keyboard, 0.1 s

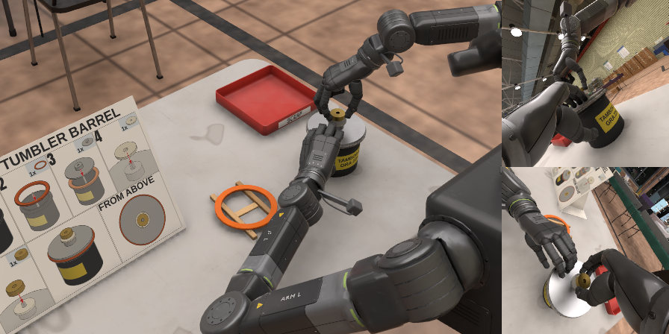R 199 918 1235, 0 100 0, -100 0 -5, 27, tips 16 26 124, 24 66 125, 7 69 125, -11 43 56, -22 41 51. L 187 977 1169, 25 60 76, -21 80 -56, 60, tips 15 -9 125, 21 -84 125, 4 -85 125, -13 -85 122, -27 -87 109. Base. Camera 1062, 0 66 75, 100 -1 0

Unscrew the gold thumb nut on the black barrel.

R> w1 e8 x1 thumb 0 -3 0 index 0 2 0 middle 0 2 0 L> x15
